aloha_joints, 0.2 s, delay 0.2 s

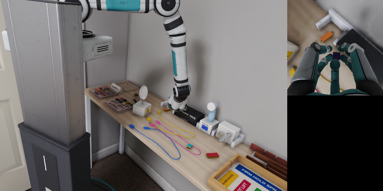R joints 56 76 89 -92 -40 162, 496 -352 74, 63 22 -75, -32 -80 -50, 31, tips 0 -26 147, 25 -8 147, 13 18 146, 12 -17 93, -13 -4 146. Torso joints 930. Base. Camera -567 -613 625, 83 38 -42, 45 -89 9
[0.970, 1.326, 1.561, -1.600, -0.695, 2.820, 0.19, 0.000, -0.026, 0.147, 0.025, -0.008, 0.147, 0.013, 0.018, 0.146, 0.012, -0.017, 0.093, -0.013, -0.004, 0.146, 0.930, 0.000, 0.000, 0.000]

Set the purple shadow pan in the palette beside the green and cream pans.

[0.790, 1.170, 1.732, -1.394, -0.629, 2.804, 0.18, 0.000, -0.026, 0.147, 0.025, -0.008, 0.147, 0.009, 0.015, 0.144, 0.012, -0.017, 0.094, -0.009, -0.001, 0.144, 0.929, 0.000, 0.000, 0.000]
